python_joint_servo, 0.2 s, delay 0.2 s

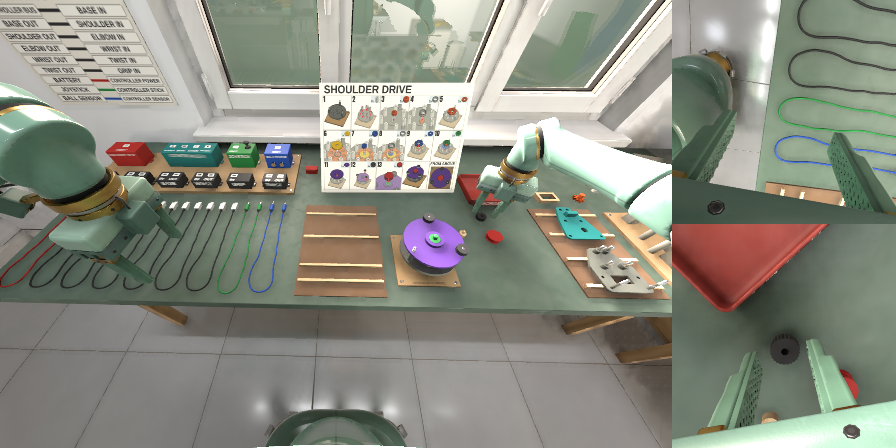R joints 93 46 -88 57 -122 96 11, 632 -416 35, -1 0 -100, -48 -88 0, 38. L joints 111 72 -89 131 -123 115 106, 410 298 172, 0 0 -100, 100 -9 0, 77. Torso joints 190. Base. Head 0 51. Camera 211 0 496, 63 0 -78, 0 -100 0
right.servo_j([1.628, 0.797, -1.533, 0.996, -2.137, 1.677, 0.190])
right.gripper.move(0.038)
left.servo_j([1.935, 1.262, -1.545, 2.294, -2.142, 2.008, 1.852])
left.gripper.move(0.077)
torso.move(0.190)
base.move(0.000, 0.000, 0.000)
head.move(0.000, 0.891)

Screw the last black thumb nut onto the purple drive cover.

right.servo_j([1.593, 0.787, -1.525, 0.979, -2.132, 1.638, 0.201])
